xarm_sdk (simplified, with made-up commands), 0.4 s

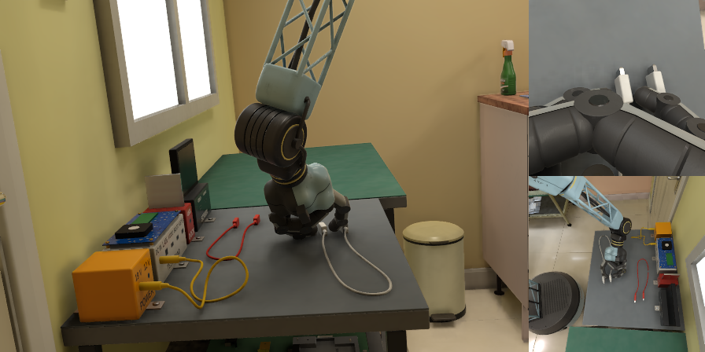R 694 -175 818, -40 -55 -73, -91 34 24, 18, tips 0 -13 165, 30 -49 55, 0 29 178, -30 -50 53. Camera 1006 782 1126, -22 -96 -20, -97 24 -10
arm.set_servo_cartesian([693.6, -175.4, 817.9, 161.9, -39.3, -98.8])
arm.set_gripper_position(102)
arm.move_thumb(0.0, -12.7, 165.3)
arm.move_index(30.3, -49.4, 55.0)
arm.move_middle(0.0, 28.8, 178.1)
arm.move_ring(-30.3, -50.2, 53.0)

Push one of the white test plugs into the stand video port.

arm.set_servo_cartesian([693.2, -175.8, 817.5, 162.0, -39.3, -98.8])
arm.set_gripper_position(0)
arm.move_thumb(0.0, 0.8, 162.8)
arm.move_index(30.3, -9.5, 27.4)
arm.move_middle(0.0, 18.8, 176.1)
arm.move_ring(-30.3, -8.2, 24.4)
